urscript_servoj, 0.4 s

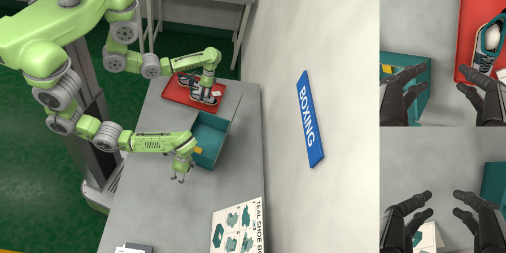R joints -12 -10 64 57 57 -144 -22, 499 -112 971, 0 0 -100, -1 100 0, 36, tips 18 -26 147, 18 26 147, -18 26 147, -18 -26 147. L joints 35 -22 77 47 62 -137 -67, 414 382 941, 2 -19 -98, -7 98 -19, 54, tips 18 35 147, 18 -35 147, -18 -35 146, -18 34 146. Torso joints 796. Base. Camera 667 -595 2014, -18 57 -80, 92 39 7
servoj([-0.2033, -0.1778, 1.1173, 0.9986, 0.9908, -2.5107, -0.3900]) # right
rq_move(183) # right
set_thumb([0.018, -0.026, 0.147]) # right
set_index([0.018, 0.026, 0.147]) # right
set_middle([-0.018, 0.026, 0.147]) # right
set_ring([-0.018, -0.026, 0.147]) # right
servoj([0.6185, -0.3838, 1.3417, 0.8268, 1.0848, -2.3930, -1.1674]) # left
rq_move(147) # left
set_thumb([0.018, 0.035, 0.147]) # left
set_index([0.018, -0.035, 0.147]) # left
set_middle([-0.018, -0.035, 0.146]) # left
set_ring([-0.018, 0.034, 0.146]) # left
set_torso([0.796])
set_base([0.000, 0.000, 0.0000])

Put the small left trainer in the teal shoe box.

servoj([-0.2032, -0.1854, 1.1481, 0.9790, 0.9961, -2.5186, -0.3842]) # right
rq_move(182) # right
servoj([0.8480, -0.1836, 1.2206, 0.7033, 1.1359, -2.4427, -1.3411]) # left
rq_move(148) # left
set_index([0.018, -0.035, 0.146]) # left
set_ring([-0.018, 0.034, 0.147]) # left
set_torso([0.791])
